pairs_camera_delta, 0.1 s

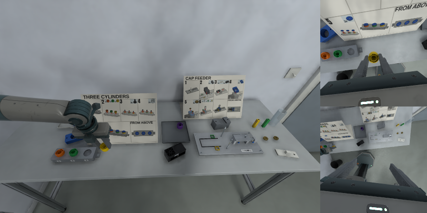R 278 -198 222, 0 75 66, 98 14 -16, 128. L -268 188 641, 1 65 76, 100 -3 2, 39. Base. Camera 703, 0 -75 -66

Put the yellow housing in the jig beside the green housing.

R: position x=+0 y=+0 z=+0 | L: position x=-82 y=+9 z=+21 rotation rx=+1.4 ry=-0.5 rz=+0.2 grip=-12 | base forward=+0 left=+0 turn_left=+0.0
